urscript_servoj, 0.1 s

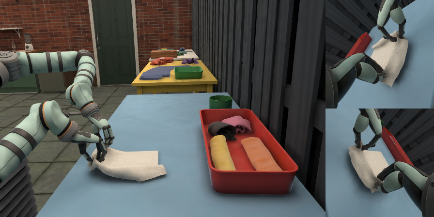R joints 49 35 -38 117 61 -98 66, 506 -64 48, 6 3 -100, 89 46 7, 4, tips 10 34 103, 16 48 105, 4 52 105. L joints 90 54 -90 117 57 -62 92, 506 58 48, 6 -4 -100, -88 47 -7, 1, tips 15 -35 103, 15 -49 105, 4 -49 105. Torso joints 190. Base. Camera 764 -780 425, -5 96 -29, 100 4 -4
servoj([0.8548, 0.6142, -0.6673, 2.0376, 1.0647, -1.7028, 1.1503]) # right
rq_move(243) # right
set_thumb([0.010, 0.034, 0.103]) # right
set_index([0.016, 0.048, 0.105]) # right
set_middle([0.004, 0.052, 0.105]) # right
servoj([1.5789, 0.9504, -1.5692, 2.0507, 0.9885, -1.0908, 1.6141]) # left
rq_move(252) # left
set_thumb([0.015, -0.035, 0.103]) # left
set_index([0.015, -0.049, 0.105]) # left
set_middle([0.004, -0.049, 0.105]) # left
set_torso([0.190])
set_base([0.000, 0.000, 0.0000])

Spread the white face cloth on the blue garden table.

servoj([0.8314, 0.6158, -0.6827, 2.0445, 1.0463, -1.6930, 1.1417]) # right
rq_move(255) # right
set_thumb([0.015, 0.054, 0.094]) # right
set_index([0.017, 0.034, 0.098]) # right
set_middle([0.003, 0.044, 0.102]) # right
servoj([1.5572, 0.9427, -1.5774, 2.0578, 0.9731, -1.1053, 1.6271]) # left
rq_move(255) # left
set_thumb([0.016, -0.054, 0.094]) # left
set_index([0.016, -0.032, 0.098]) # left
set_middle([0.004, -0.042, 0.101]) # left
